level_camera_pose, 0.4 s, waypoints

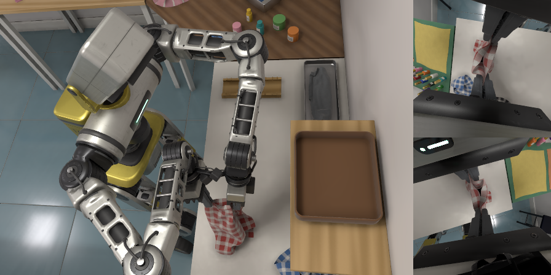R -175 1012 322, 22 92 -33, -10 -31 -94, 3. L -92 1021 313, -12 95 -30, 10 31 95, 2. Base. Camera 1222, -15 88 46, 98 17 0
R456753331522592467490469406003 L477755328488595470510531595002 B500500500

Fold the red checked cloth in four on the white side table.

R457759338522592468489469405004 L477762336488595471511531595000
